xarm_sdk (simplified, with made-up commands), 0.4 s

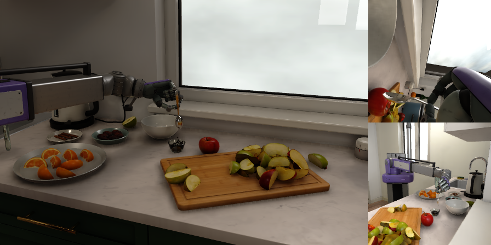R 770 379 153, 46 -77 -45, 89 38 25, 0, tips 18 40 103, 20 54 103, 7 32 70, -8 29 64, -18 31 57. Camera 446 -675 470, 29 90 -32, 95 -31 0
arm.set_servo_cartesian([769.7, 379.5, 152.8, 151.0, 58.9, 88.0])
arm.set_gripper_position(0)
arm.move_thumb(18.2, 39.9, 103.2)
arm.move_index(20.0, 53.7, 103.1)
arm.move_middle(6.9, 32.1, 70.1)
arm.move_ring(-8.1, 28.8, 64.0)
arm.move_little(-17.6, 30.8, 56.8)

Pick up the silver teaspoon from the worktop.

arm.set_servo_cartesian([769.9, 321.7, 124.9, 150.8, 59.9, 80.5])
arm.move_thumb(18.1, 44.3, 101.2)
arm.move_index(20.9, 47.7, 99.0)
arm.move_middle(6.8, 32.0, 70.0)
arm.move_ring(-8.5, 29.0, 63.1)
arm.move_little(-16.9, 30.8, 57.0)
